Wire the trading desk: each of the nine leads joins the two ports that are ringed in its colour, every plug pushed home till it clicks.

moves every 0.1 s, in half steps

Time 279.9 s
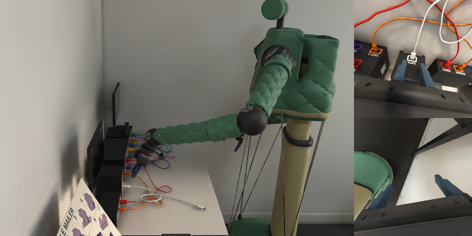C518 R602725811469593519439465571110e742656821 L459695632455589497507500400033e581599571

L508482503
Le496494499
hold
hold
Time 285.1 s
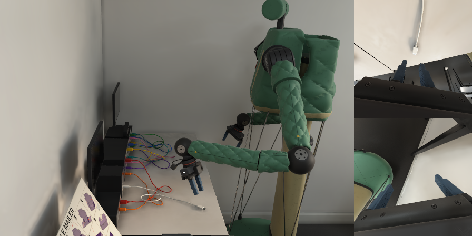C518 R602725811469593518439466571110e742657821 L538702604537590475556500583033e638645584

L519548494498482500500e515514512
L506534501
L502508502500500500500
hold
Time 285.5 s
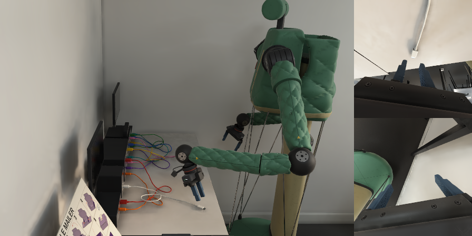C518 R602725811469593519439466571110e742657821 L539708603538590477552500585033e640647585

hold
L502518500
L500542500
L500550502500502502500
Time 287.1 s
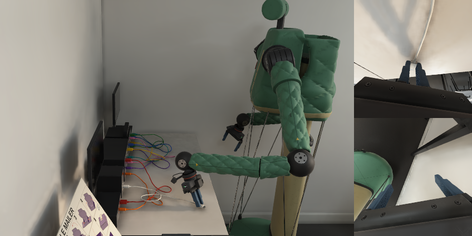C518 R602725811469593519439466571110e742657821 L539715603537590476553500585016e640650588

L490414513500510500500e489472476
L481404526500518500500e475472477
L463402540500532500500e450460467
L449408554500544500500e427444458
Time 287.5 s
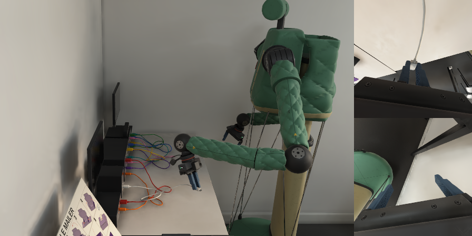C518 R602725811469593519439465571110e742657821 L533696610532590470568501573016e634643582

L442410561500548498500e413432457
L439410565500550500500e410432464
L441418565502550500500e414442477
L441422565502552500500e415450485
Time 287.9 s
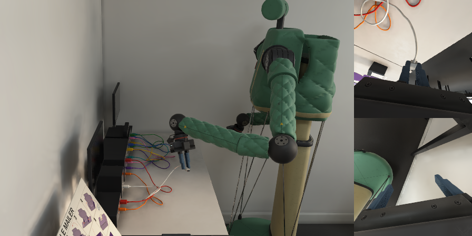C518 R602725811469593519439466571110e742657821 L520678623519590460590500543016e615629574

L439426567502554500500e416460495
L437432571502554500500e421474506
L432440572500558500500e423490519
L425446579500564500500e424504529
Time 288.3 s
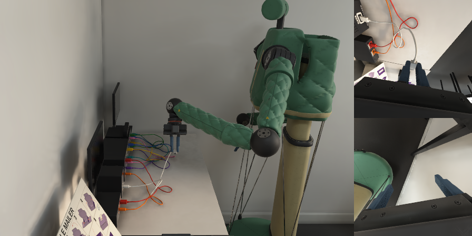C518 R602725811469593519439465571110e742657821 L505664638501590456600500501016e597624576

L421456585500566500500e428510531
L421466585500566502500
L421480583500568502500
L423492583502568500500
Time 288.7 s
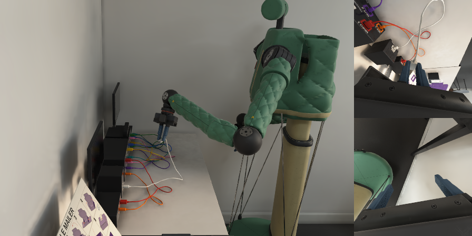C518 R602725811469593519439466571110e742657821 L487659657479590461588499452016e582626583

L423506585502568500500
L423520583502566502500
L423534583502566502500e458510533
L423544583500568500500e460510533
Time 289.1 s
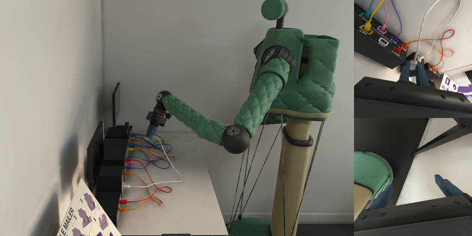C518 R602725811469593519439466571110e742657821 L470664674464590476554499416016e571628591

L423554583500568500500e461514537
L427560582502564500500e465518538
L441552567502552502500e472516533
L457538551502540502500
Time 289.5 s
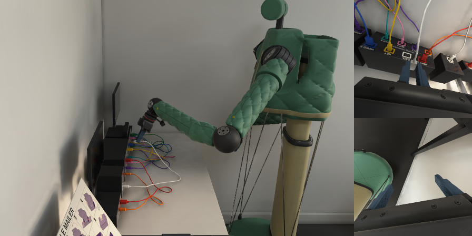C518 R602725811469593519439466571110e742657821 L455676690457590493514499401016e563631599

L476524529502524500500
hold
hold
hold
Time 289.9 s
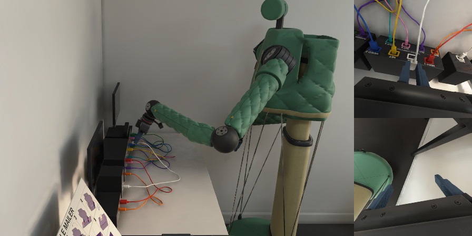C518 R602725811469593519439466571110e742656821 L453678692456590497507500400016e561632601

L502498502500500500500
hold
L502504502
L500528502
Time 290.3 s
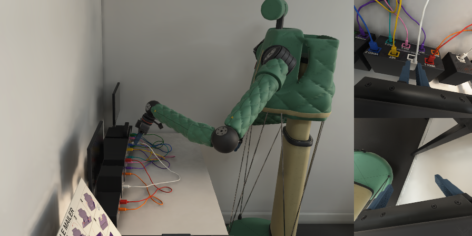C518 R602725811469593519439466571110e742657821 L453680692456590497507500400016e561632601

L496554501
L494570501
L490566503
L482544502
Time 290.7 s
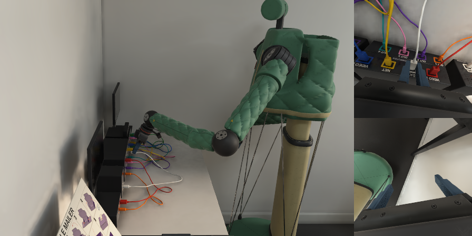C518 R602725811469593519439466571110e742657821 L451694692457590497507500400016e563638605

L474520499
L478504499
L484498502e487496508
L484498500
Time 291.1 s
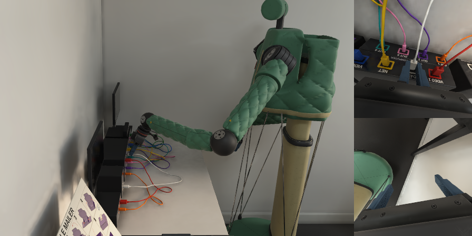C518 R602725811469593519439465571110e742656821 L447696692457590497507500400016e561638607

L480498499500502502500
L478498499
L476498499
hold
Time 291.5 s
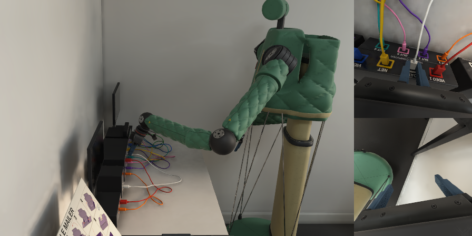C518 R602725811469593519439465571110e742657821 L445696692458591497506499400016e559638608

L484498500
L494498501
L500498502
L502498502
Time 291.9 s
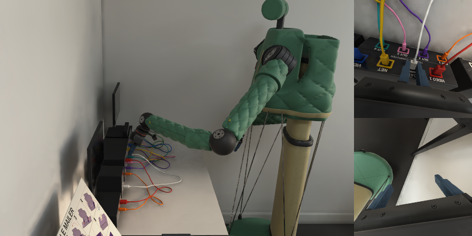C518 R602725811469593519439466571110e742657821 L445696692457590497507500400016e560638608

hold
hold
L501498504500500500524
hold
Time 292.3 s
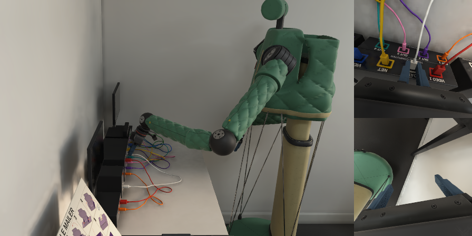C518 R602725811469593519439466571110e742657821 L445696692456590497507500400016e560638607

hold
L502498502
hold
hold
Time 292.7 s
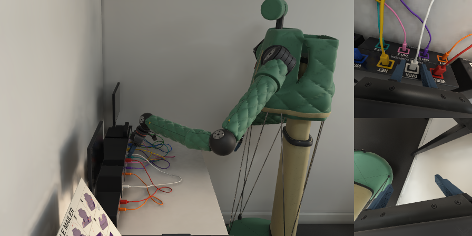C518 R602725811469593519439466571110e742656821 L445696692456590497507500400040e560638607

L506488501
L518468502
L534446504
L552428505
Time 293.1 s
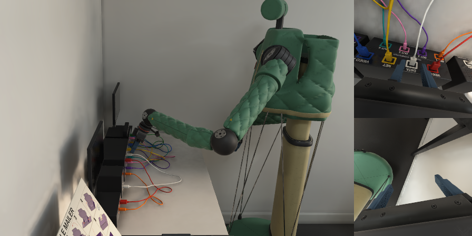C518 R602725811469593519439466571110e742656821 L450689692456590497507500400040e561637605

L570428507e519474462
L592448508e532478458
L610472510500500500500e541488459
L616484511
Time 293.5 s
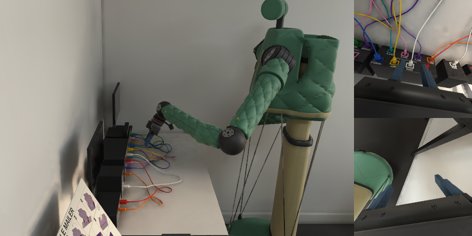C518 R602725811469593519439466571110e742656821 L471679694456590497507500400040e568632596

L618484511
L616484511
L616486511
L616486509e542486467
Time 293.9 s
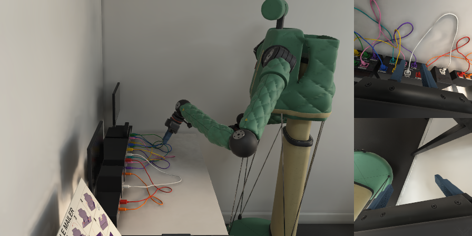C518 R602725811469593519439466571110e742657821 L495676695456590497507500400040e578631588

L614486510e538484469
L616486511e540490473
L606488509e535492476
L582490508
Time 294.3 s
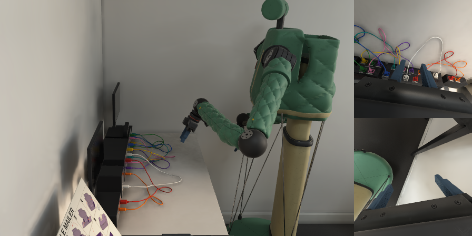C518 R602725811469593519439466571110e742657821 L518674697456590497507500400040e587628583

L556492505
L528494504502500500500
hold
L502498502
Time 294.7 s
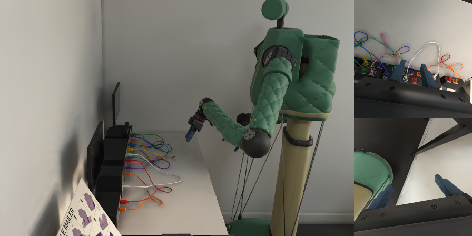C518 R602725811469593519439466571110e742657821 L523673697456590498507501400040e589628581

hold
hold
hold
hold
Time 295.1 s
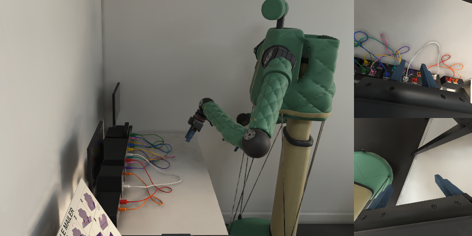C518 R602725811469593519439466571110e742657821 L524673697456590498507501400040e589628581

hold
hold
hold
hold
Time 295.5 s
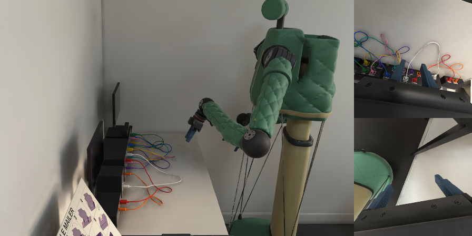C518 R602725811469593519439466571110e742657821 L523673697456590498507501400040e589628581

done
